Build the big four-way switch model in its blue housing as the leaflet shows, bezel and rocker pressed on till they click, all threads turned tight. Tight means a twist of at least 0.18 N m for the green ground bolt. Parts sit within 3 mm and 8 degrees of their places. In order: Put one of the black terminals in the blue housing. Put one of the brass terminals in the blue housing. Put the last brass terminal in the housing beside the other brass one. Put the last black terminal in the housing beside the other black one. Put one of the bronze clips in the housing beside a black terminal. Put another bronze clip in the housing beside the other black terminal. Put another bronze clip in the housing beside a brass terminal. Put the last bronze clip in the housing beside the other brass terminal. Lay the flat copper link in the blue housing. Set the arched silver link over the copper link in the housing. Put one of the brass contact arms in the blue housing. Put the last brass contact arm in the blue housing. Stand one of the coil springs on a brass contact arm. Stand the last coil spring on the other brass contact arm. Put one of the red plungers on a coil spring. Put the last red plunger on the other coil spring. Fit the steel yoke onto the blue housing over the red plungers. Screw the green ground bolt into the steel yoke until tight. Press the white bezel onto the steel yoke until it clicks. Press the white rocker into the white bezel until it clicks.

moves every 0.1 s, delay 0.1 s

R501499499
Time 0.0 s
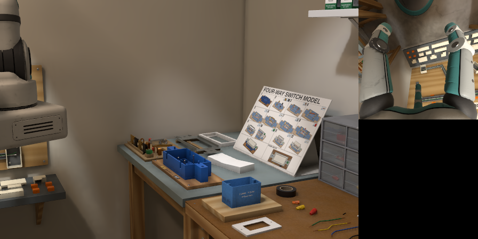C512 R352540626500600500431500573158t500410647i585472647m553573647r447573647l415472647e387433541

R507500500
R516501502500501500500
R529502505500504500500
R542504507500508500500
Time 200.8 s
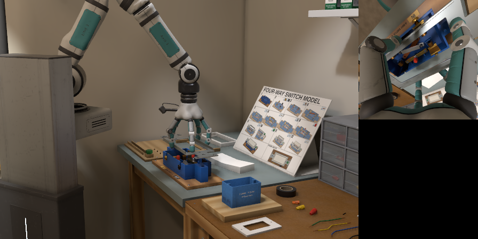C512 R505604658500600501592500540111t500434646i593469643m535551647r465551647l408470643e439465653

Rr506474497
R500500500
hold
Rm494472496r505474497
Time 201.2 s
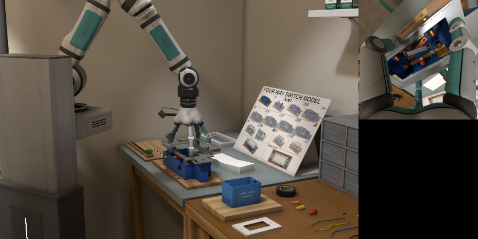C512 R505607655500600500592500540111t500434646i593469643m536551647r464551647l408470643e441466652

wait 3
R500499501m495472496r504474497
hold
R499499500
hold
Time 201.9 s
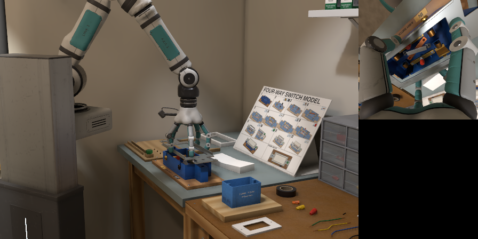C512 R505607655500600500592500540111t500434646i593469643m536551647r464551647l408470643e441466652

Rm496472496r503474497
R499501499500499501500
R499504499499499503500
R499506499
R500505500m497472496r502474497
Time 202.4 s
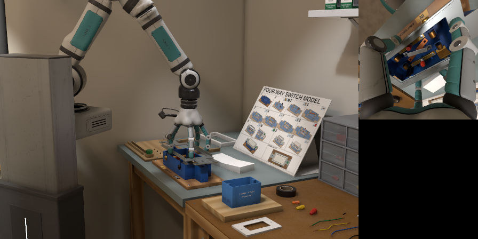C512 R505609655497600499591503540111t500434646i593469643m536551647r464551647l408470643e442467652

R499504500
R499503500
R499503499
R499503499
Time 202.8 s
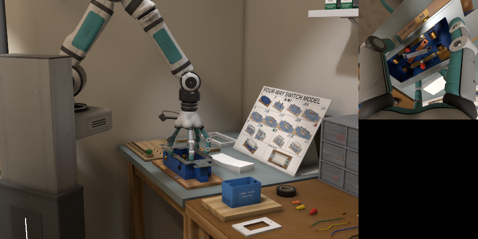C512 R505611655497600499591503540111t500434646i593469643m536551647r464551647l408469643e444468652

Rm498472496r501474497
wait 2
R499499500t500517499i498501501m497487499r503488499l501501501
Rt500501500i501500500m499500500r501500500l500500501
Rt500499500i500501500m501500500r499500500l501500500
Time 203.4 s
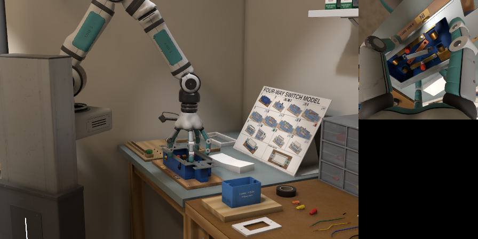C512 R505612655497600499591503540111t500433646i593469643m536551647r464551647l408469643e445468652

Ri499500500m501500500r499500500l501500500
Rt500499500i499500500m501500500r499500500
Rm502500500r499501500
Rt500497500m504503500r496503500l499500500
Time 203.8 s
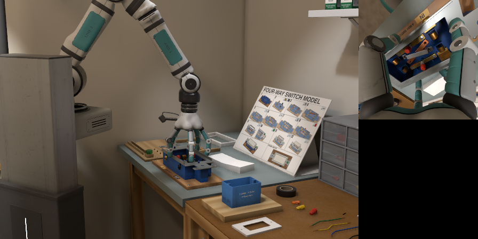C512 R505612655497600499591503540115t500430646i593469643m536553647r463552647l409469644e445468652

Rt500497500m504503500r496504500
Rr498502500
Rt500501500i509497495r499501500l491497495
Rt500502500i512496492l487496492
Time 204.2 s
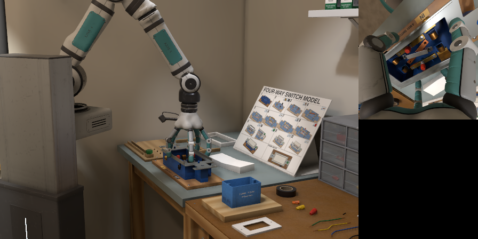C512 R505612655497600499591503540123t500428646i593469643m540555647r460555647l408469643e445468652

Rt500503500i513496491l487496491
Ri512497491l488497491
Ri508498494l491498493
Ri506498495
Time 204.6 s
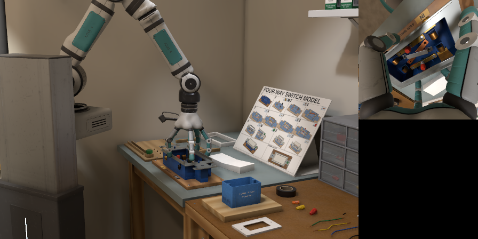C512 R505612655497600499591503540121t500430646i608465633m540555647r460555647l392465633e445468652

hold
hold
hold
R500495500t500501500
R500487500
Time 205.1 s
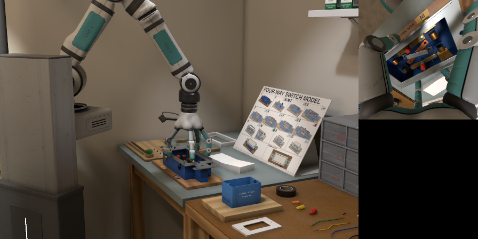C512 R505612655497600499591503540121t500430646i612463630m540555647r460555647l388464630e445468652

R499481500
R499480499
R499485499l499500499
R500493500i501500499
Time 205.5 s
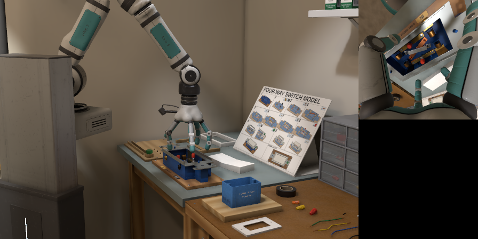C512 R505604655497600499591503540121t500431646i612463630m540555647r460555647l388464630e440465652

R499498500
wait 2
Rt500499500i499500501m501501500r499501500l501500501
Rt500493502i493502507m504505501r496505501l508502507
Rt500490502i483506513m508511501r492511501l517505513
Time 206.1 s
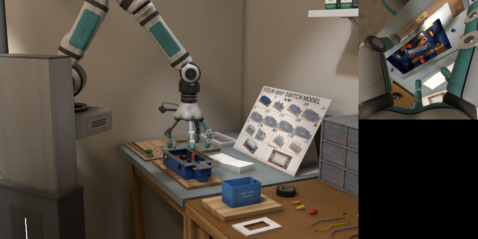C512 R505603655497600499591503540122t500431646i612463629m541556647r459556647l387464629e439465652

Rt500485501i476508516m511515500r489515500l524508515
Rt500486499i478507513m509512499r491512499l521507512
Rt500489498i488504505m505507499
hold
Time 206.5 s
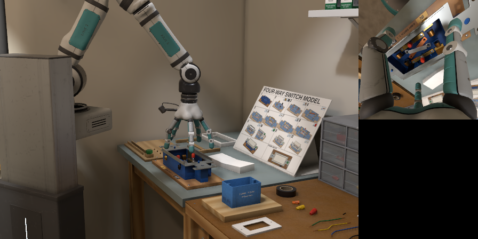C512 R505603655497600499591503540156t500415648i588471647m551570647r449570647l409471644e439465652

hold
hold
R494499506t500505500i498501499m498497500r502497500l504501500
R489499512t500509501i494502500m496494500r504494500l507502500
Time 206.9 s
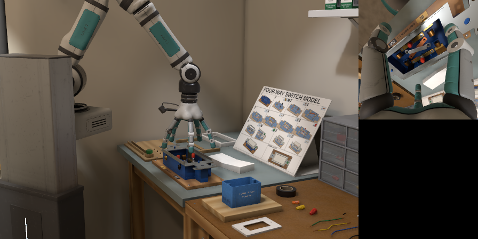C512 R505603655497600499591503540158t500410646i585473647m553573647r447573647l414472647e439465652

R485499516t500511500i491503500m494492500r506492500l509503500
R484499517t500510500i490503500m494492500r506492500l510503500
R484499518t500508500i490503500m494492500r506492500l510503500
R484500518t500506500i490503500m494491500r506492500l510503500
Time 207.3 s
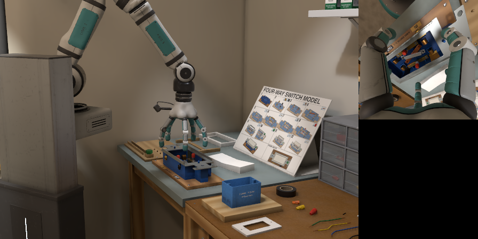C512 R499603661497600499591503540142t500421647i576476647m547564647r453564647l424475647e435463654

R484499517t500505500i490503500m494491500r506491500l510503500
R484499517t500505500i490503500m494491500r506491500l510503500
R484499518501501499500t500506500i490503500m493492500r507491500l510503500
R484500518t500507500i490503500m493491500r507491500l510503500
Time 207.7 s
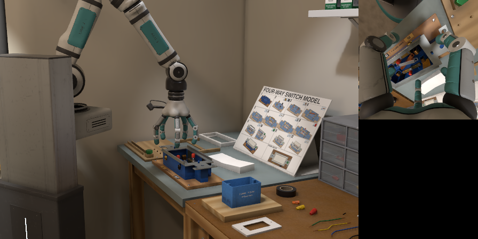C512 R493603669497600499591503540121t500429647i564479647m540554647r460554647l436479647e431462657

R484500517t500508500i490503500m493491500r507491500l510504500
R484499517t500508500i489504500m493491500r507491500l511504500
R484499517t500509500i489504500m493491500r507491500l511504500
R484499517t500509500i489504500m493491500r507491500l511504500
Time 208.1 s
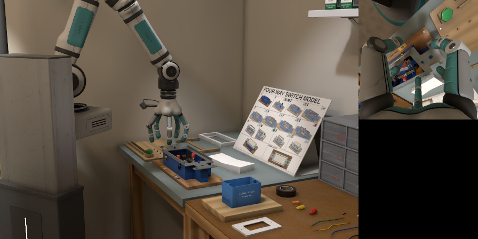C512 R485603678498600499592502540095t500439647i550484647m531543647r469543647l449484647e426460659

R484499518t500509500i489504500m493490500r507490500l511504500
R484500518501500499500t500509500i488504500m493490500r507490500l512504500
R484500517t500510500i488504500m493490500r507490500l512503500
R484499517t500511500i488504500m493490500r507491500l512503500
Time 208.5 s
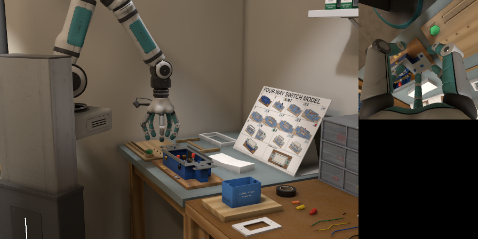C512 R478603686500600500592501540069t500450647i537488647m523532647r477532647l462488647e422459660

R484499517t500511499i494502499m496495499r504495499l506502499
R485499517t500511499i495501499m497496499r503496499l505502499
R485500517t500511500
R485501516t500502499i494502498m497495498r503495498l506502498
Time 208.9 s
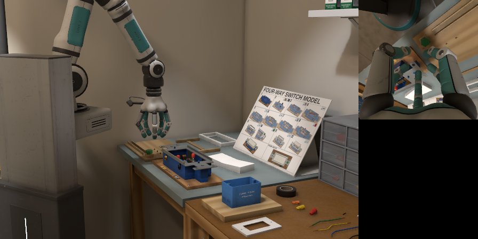C512 R472603693500600500592500540050t500462646i529491647m518525647r482525647l471490647e420459661

R488506512t500509496i483505493m490486493r510486493l517505493
R493511507t500501500i500500501m500500501r500500501l500500501
R497509503t500502501i505499502
Rt500500503
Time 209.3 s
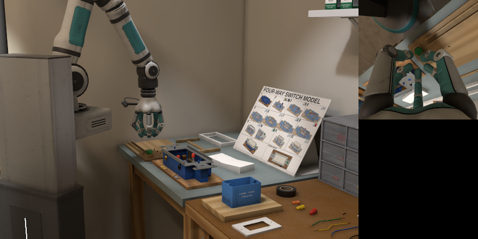C512 R467606698500600500592501540030t500471644i519494643m512516643r488516643l481494643e420460664

Rt500503499i496501498m497496498r503496498l504501498
Rt500501500i502499500m501501500r499501500l498499500
hold
hold
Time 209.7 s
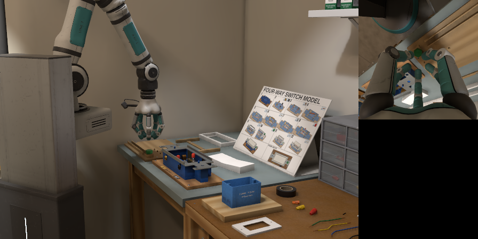C512 R467607699499600500592501540035t500472646i523492645m514520645r486520645l477492645e421460665

hold
R501500499l499500500
hold
hold
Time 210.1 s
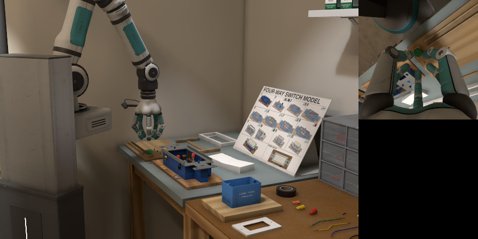C512 R467607699499600500592501540041t500471646i528491646m517523646r483523646l473491646e421460665

R500499499
hold
R500505498500500499500
R500514498
R500523499500501500500
R500528499
